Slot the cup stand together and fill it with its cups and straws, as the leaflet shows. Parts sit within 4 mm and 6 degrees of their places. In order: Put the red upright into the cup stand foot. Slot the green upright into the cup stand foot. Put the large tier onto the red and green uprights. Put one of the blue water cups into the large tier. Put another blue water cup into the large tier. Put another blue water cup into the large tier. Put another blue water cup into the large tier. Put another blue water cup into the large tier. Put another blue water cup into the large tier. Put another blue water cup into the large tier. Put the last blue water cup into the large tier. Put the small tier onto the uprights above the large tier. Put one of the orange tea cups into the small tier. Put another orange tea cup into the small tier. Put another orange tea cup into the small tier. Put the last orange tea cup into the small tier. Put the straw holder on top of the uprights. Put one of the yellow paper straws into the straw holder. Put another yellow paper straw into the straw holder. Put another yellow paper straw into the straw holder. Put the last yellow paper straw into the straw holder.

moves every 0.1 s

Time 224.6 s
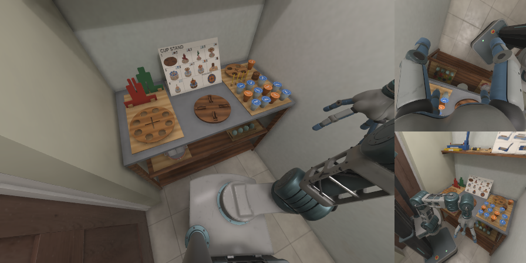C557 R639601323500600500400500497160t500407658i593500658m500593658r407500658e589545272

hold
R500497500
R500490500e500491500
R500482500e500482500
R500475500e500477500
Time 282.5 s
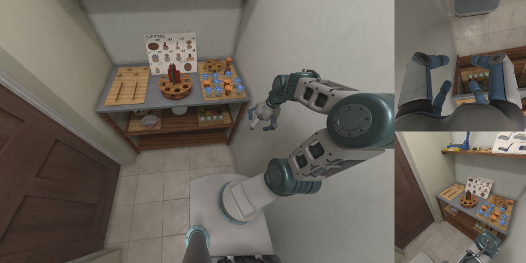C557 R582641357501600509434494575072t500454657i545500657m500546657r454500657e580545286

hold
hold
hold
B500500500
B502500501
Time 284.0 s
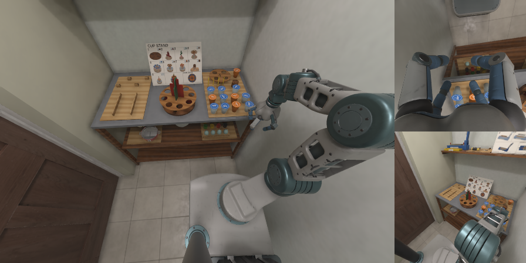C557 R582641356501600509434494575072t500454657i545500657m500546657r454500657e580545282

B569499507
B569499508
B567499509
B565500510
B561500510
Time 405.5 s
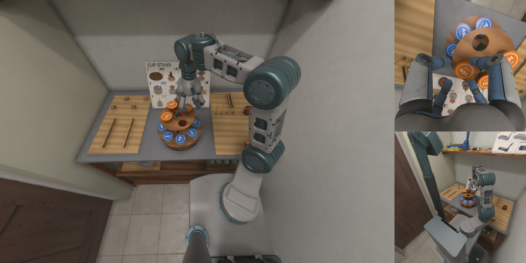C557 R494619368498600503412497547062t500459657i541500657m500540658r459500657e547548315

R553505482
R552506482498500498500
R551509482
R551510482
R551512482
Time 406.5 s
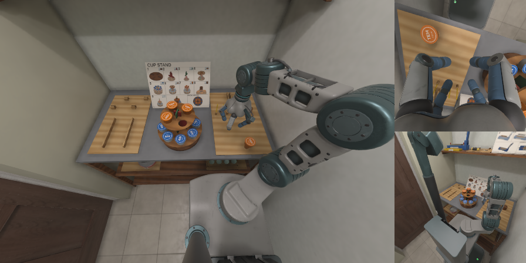C557 R548632350500600500412500547062t500459657i541500657m500540658r459500657e576545287

R547524483
R545526484
R543529485
R539531486
R530529490
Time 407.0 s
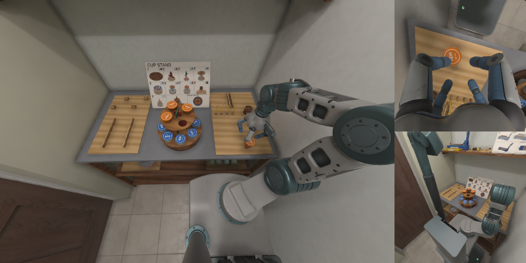C557 R571646342500600500412500547062t500459657i541500657m500540658r459500657e580545280

R520523493
R510513497
hold
R500500500
hold
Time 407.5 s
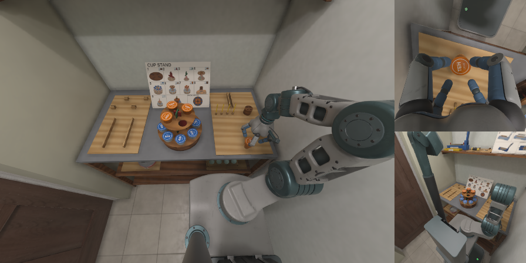C557 R576652340500600500412500547062t500459657i541500657m500540658r459500657e580545281

hold
R499509500t500494500i506500500m500506500r494500500
R499517500t500493500m500507500r493500500
R499521500
R500519500e502504514
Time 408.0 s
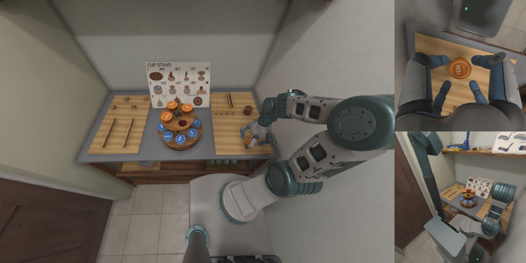C557 R576658340500600500412500547074t500453657i546500657m500546658r454500658e580545286

R500516500e503505511
R500513499e502505508
R500507500
hold
R500500500
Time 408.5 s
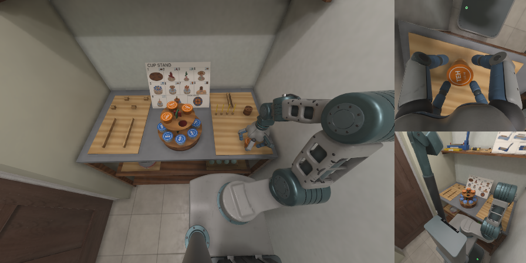C557 R576664340500600500412500547075t500452657i547500657m500547658r453500658e580547290

hold
hold
Rt500512500i489500500m500488500r512500500
hold
Rt500512500i488500500m500487500r512500500
Rt500512500i488500500m500488500r512500500
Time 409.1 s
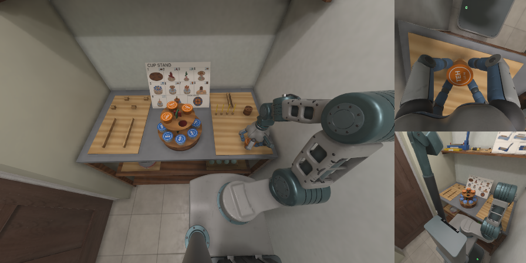C557 R576664340500600500412500547050t500465658i536500657m500535658r464500658e581547289

Rt500502499i498500499m500497499r503500499
Rt500503498i496500498m500493497r506500497
Rr506500497
Rm500494498r505500498
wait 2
R500496500
R500489500
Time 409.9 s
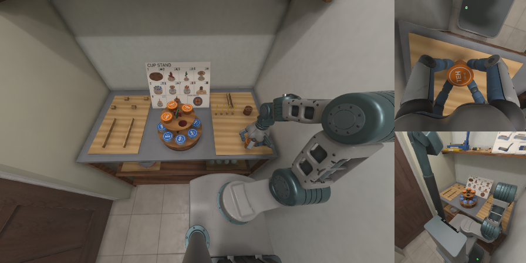C557 R576663340500600500412500547048t500466657i534500657m500533657r466500657e581547289

R496485501
R490485502
R478484503
R465478504
R456473505
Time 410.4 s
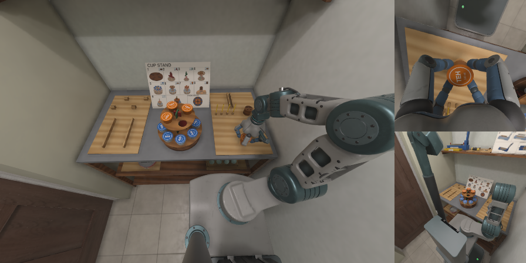C557 R565653341500600501412500548048t500466657i534500657m500533657r466500657e579545285

R453470506
R452469507
R451469506
R451470506
R451470506
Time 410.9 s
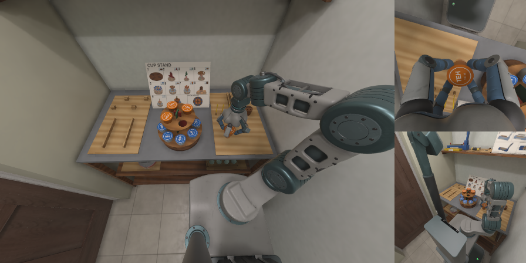C557 R540637344501600500412500548048t500466657i534500657m500533657r466500657e576545287

R452470507500500501500
R451470507501500502500
R451471506503500504500
R450472504505500506500
R451474503508499508500
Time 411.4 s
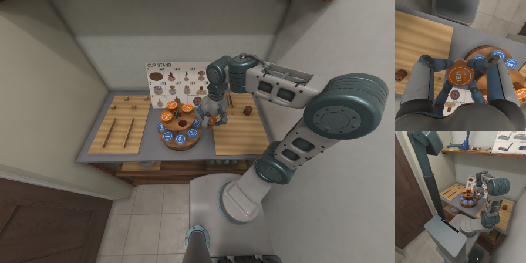C557 R514622347495600506412492548048t500466657i534500657m500533657r466500657e570545294

R451478502510499511500
R453482502510500513500
R455487502509500512500
R460491504503500506500
R466495506495500496500
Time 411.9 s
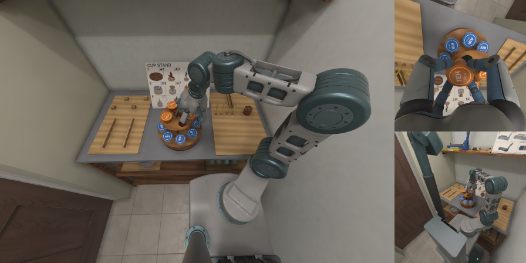C557 R490615349480597517415474545048t500466657i534500657m500533657r466500657e565545297

R473498508490500489500
R477502508488500486500
R484508506490500488500
R491516504493500492500
R497522502497500496500e486509510
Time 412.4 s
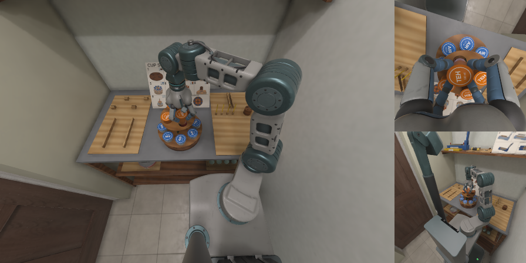C557 R482619351500600500412499548048t500466657i534500657m500533657r466500657e544548311

R500523500
R501521500500500500500
R500516500
R500510500
hold
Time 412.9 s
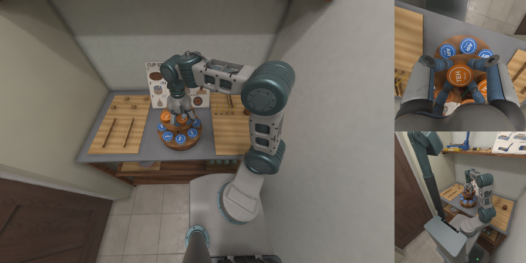C557 R482627351500600500412500548048t500466657i534500657m500533657r466500657e542550313

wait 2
Ri498499499m500496498r503499499
R500499500t500501500i499500500m500499500r501500500
R500498500t500499500i501500500m500501500r499500500
R500497500t500497500i503500500m500503500r497500500
R500494500t500495500i505500500m500504500r495500500
R500490500r496500500
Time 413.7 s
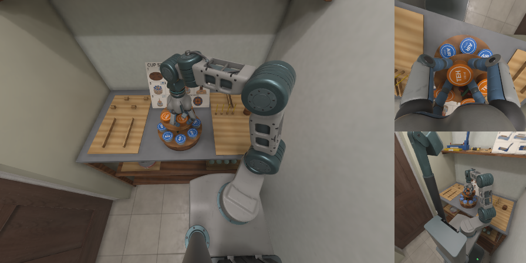C557 R482626351500600500412500548054t500463657i537500657m500537658r463500657e542549312

R500484500m500502500
R501481500m500503500
R508486503500501500500t500499500
R517494507501503501500r499500500
R531498514501506501500i501500500
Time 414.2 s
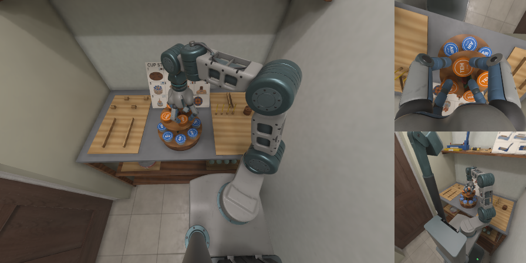C557 R485619352499600501413499549061t500460657i539500657m500540658r461500657e545548311

R543500519501509501500i501500501
R550502524501512500500
R551504526501514500500
R550506527501515500500
R550508527502516501500
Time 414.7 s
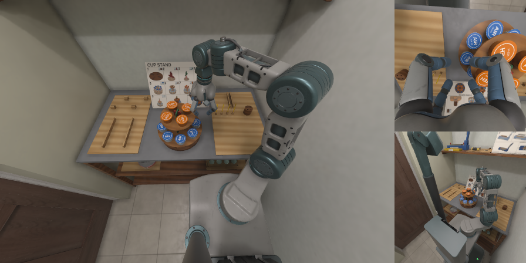C557 R509621365498600503426497567061t500460657i540500658m500541658r460500657e557547309

R550511527502517501500
R550512527502518501500
R549513528503518501500
R548514528503519501500
R548516527503519501500
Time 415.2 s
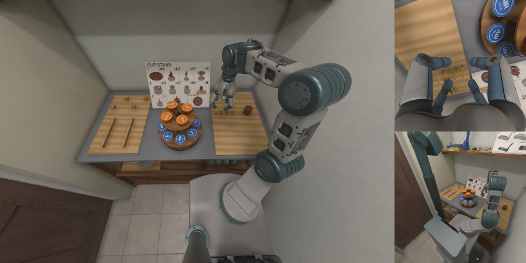C557 R535627380497600507451493587062t500460657i540500658m500541658r460500657e565548310

R548518527503518501500e514508511
R548519526502517501500
R548519525502517501500
R546521526503516500500
R546522525503514500500
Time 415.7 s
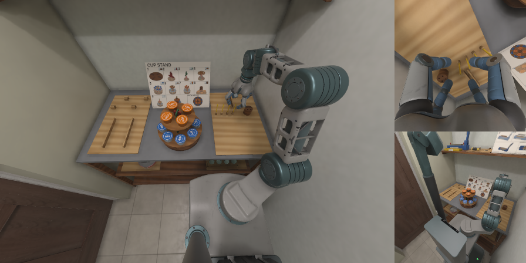C557 R560637394498599511480489597062t500460657i540500658m500541658r460500657e572553318

R547523524502513501500
R547524523502511501500
R545526522502507500500
R543527519501504499500
R534526514
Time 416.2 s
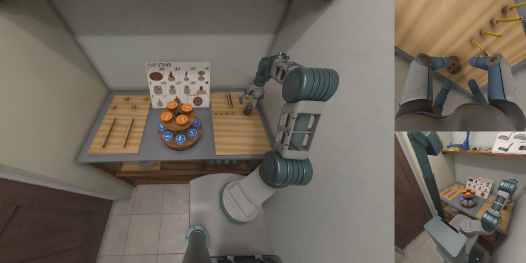C557 R584650405499599513497487599062t500460657i540500658m500541658r460500657e580561329

R522523509
R510513504
hold
R500500501
hold
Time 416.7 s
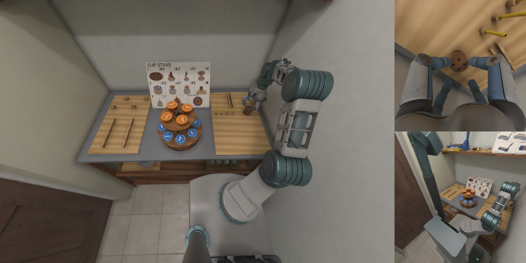C557 R590657408500599514497486599062t500460657i540500658m500541658r460500657e582564333

hold
hold
hold
R499509499t500493500i507500500m500507500r493500500
R499519499e503510502
R499523500t500494500r494500500e503512504
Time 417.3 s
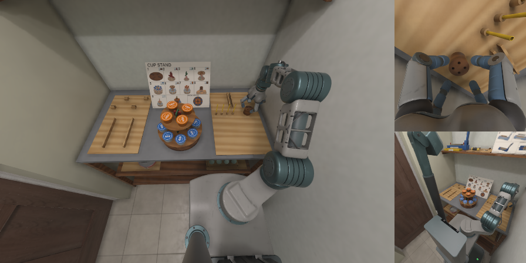C557 R590662408500599513497487599073t500454657i546500658m500546658r454500657e583566333

R500521500e501508506
R499518500
R499515500
R501509499
hold
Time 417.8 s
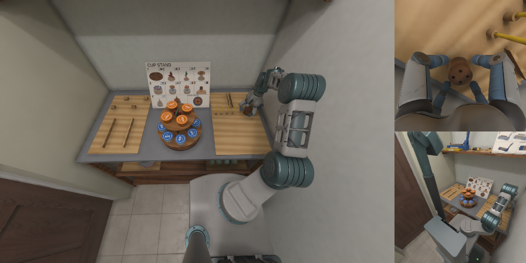C557 R590669408500599514497486599076t500453657i547500658m500548658r453500657e583569336

R500500500
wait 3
Rt500505500i493500500m500493500r506500500
Rt500512500i487500500m500487500r512500500
Ri487500500m500487500r512500500
Rt500512500i487500500m500487500r512500500
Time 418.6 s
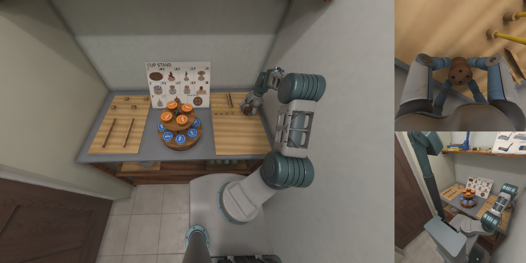C557 R590669408500599514497486599056t500462657i537500658m500538658r462500657e583569336

Rt500506500i498500499m500495499r505500500
Rt500503499i494500497m500494497r505500498
Rt500507497i486500494m500486494r512500495
Rt500511495i480500492m500480492r518500492
Ri482500493m500482493r517500493
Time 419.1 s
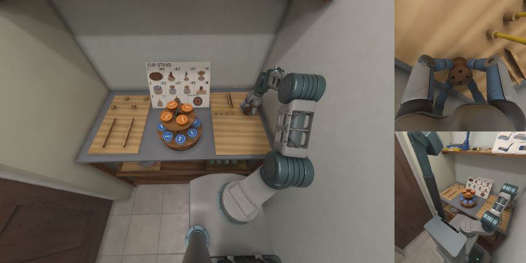C557 R590669408500599514497486599049t500466657i534500657m500534657r466500657e583569336

hold
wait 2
R500498500
R500493500
R499487499
R496485496
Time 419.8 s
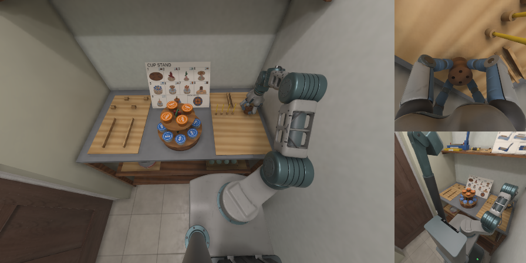C557 R590667408500599514497486599049t500466657i533500657m500534657r466500657e583568335

R492484491
R483479485
R474472479500500501500
R465468477
R461468478
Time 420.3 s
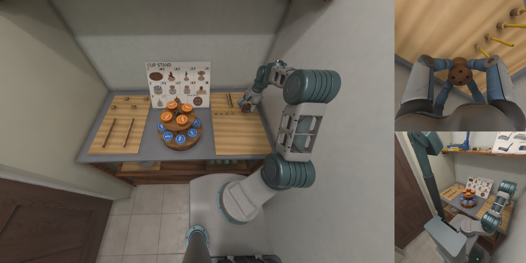C557 R579654399499599514497486599049t500466657i533500657m500534657r466500657e578559325

R458469480499501500500
R457469481
R456470483499502500500
R455471483499503500500
R454472484500504500500
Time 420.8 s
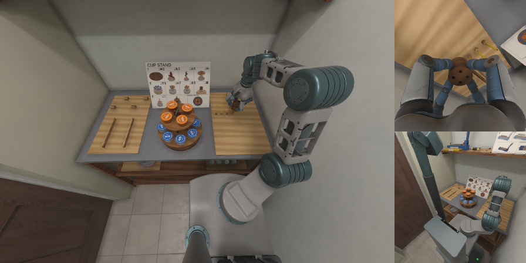C557 R557638390500599514500486599049t500466657i533500657m500534657r466500657e570550313

R453473485500504500500
R453475485499504500500
R453476486499504501500
R452476486500505501500
R451477485501505501500
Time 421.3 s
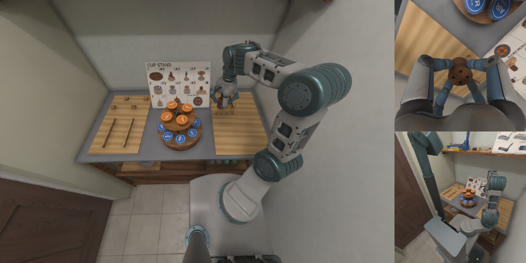C557 R533625382501599514508486599049t500466657i533500657m500534657r466500657e563547308

R450479485502505502500
R451480485503504503500
R451481484505504505500
R451483483506504507500
R451486482507504510500
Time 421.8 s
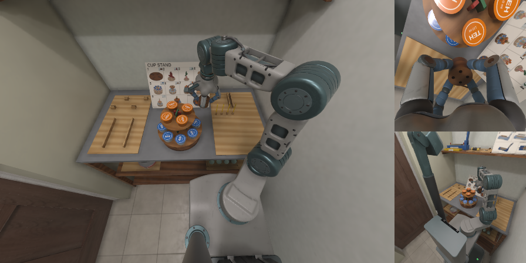C557 R507615373495598521517480596049t500466657i533500657m500534657r466500657e557546306

R451489481508504512500
R452492481507503514500
R455495482505502512500
R463497488499502503500
R470500494492501492500e460508520
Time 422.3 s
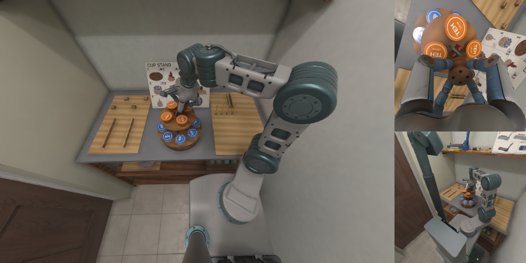C557 R483611365481593531527475593049t500466657i533500657m500534657r466500657e554545304

R476503499489501486500e448512525
R481504499489500486500
R488504499491500488500
R492505499494500491500
R496504499497500495500
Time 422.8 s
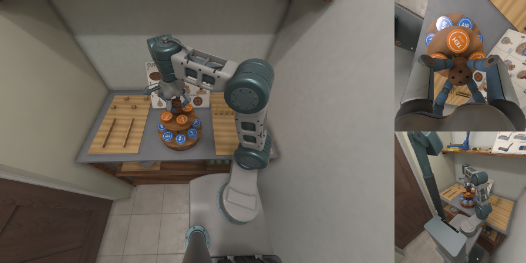C557 R475613363502599514523486596049t500466657i533500657m500534657r466500657e530549314

R500501499499500498500
hold
hold
hold
R500500500
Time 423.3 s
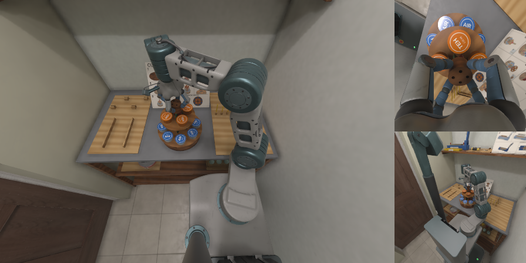C557 R474613363503599513523486596049t500466657i533500657m500534657r466500657e528550315

hold
hold
R500504501
R501508501499500500500
R501510501
R501508500
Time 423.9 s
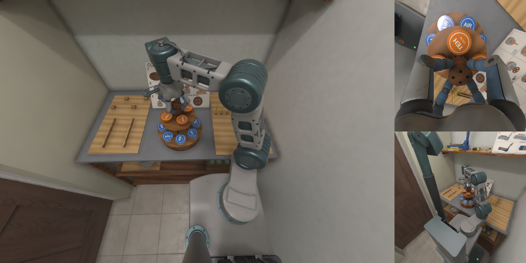C557 R474616363504599512523487596049t500466657i533500657m500534657r466500657e529551315

R500508500
R500508500
R500508500
R500507500
R500504500
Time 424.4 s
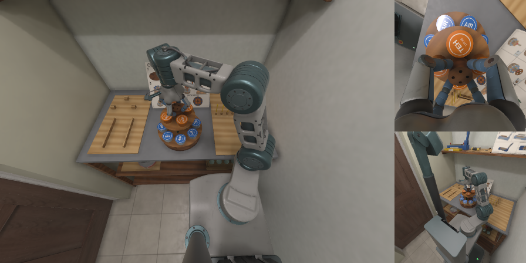C557 R474620363504599512523487596049t500466657i533500657m500534657r466500657e530552316

Ri483500494
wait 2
R500500500t500507498i495500498m501486496r505500498
Rt500494502i514500505m500504503r487500505
Rt500470506i555500502m500531506r446500502
Rt500449503i582500486m500552502r428500492
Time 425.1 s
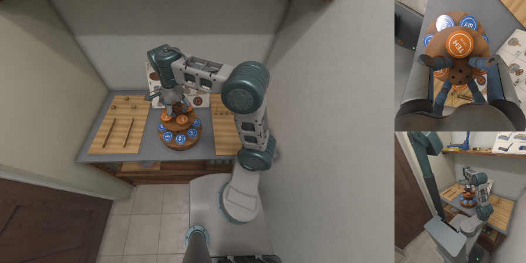C557 R474621363503599512523487596065t500457660i549500662m500540660r451500662e530552316

Rt500452498i573500478m500552497r427500478
Rt500470495i544500478m500535495
Rt500487496i518500487r479500487
Ri507500494m500506498r491500492
hold
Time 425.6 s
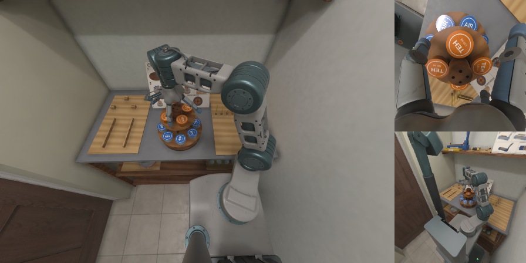C557 R474621363503599512523487596160t500407658i622500640m500593658r379500641e530552316

R502496500500497500500t500512500i502500498m500489499
R505489500502493499500
R510483500504489499500t500511500m500489500
R517481499505485498500t500510499m500489499
R523483500505483497500t500511500m500489500
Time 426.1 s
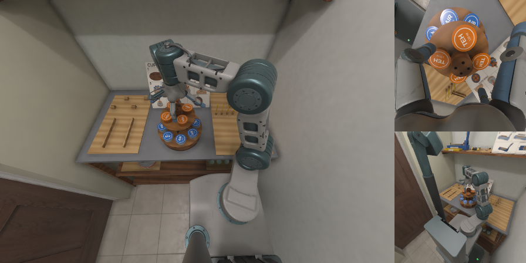C557 R479615363502599517508483598139t500421658i624500638m500580658r376500639e534549313

R525487502505482496500t500511500m500489500
R524491503504482495500t500512500m500488500
R525493504504483495500t500511500m500488500
R524496506504483495500t500511500m500489500
R523498507504483495500t500512500m500488500
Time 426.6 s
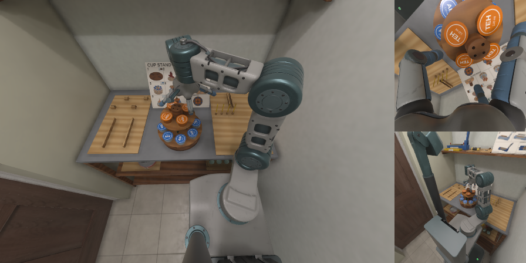C557 R491610366502597526475476594103t500440658i624500638m500562658r376500638e544546308

R521500508504482495500t500512500m500488500
R520501508504482495500t500512500m500488500
R520503508504483496500t500512500m500488500
R518504509504483496500t500512500m500488500
R517504510504482496500t500513500m500487500
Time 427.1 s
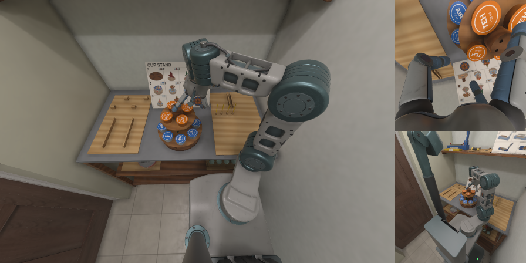C557 R502611370500594533445473579067t500459658i624500638m500545658r376500638e554545304

R516505510504482496500t500513500m500487500
R516506510504483497500t500513500m500487500
R515507510505483497500t500513500m500487500
R514507511505482497500t500512500m500487500
R514507511504482496500t500506500m500488500
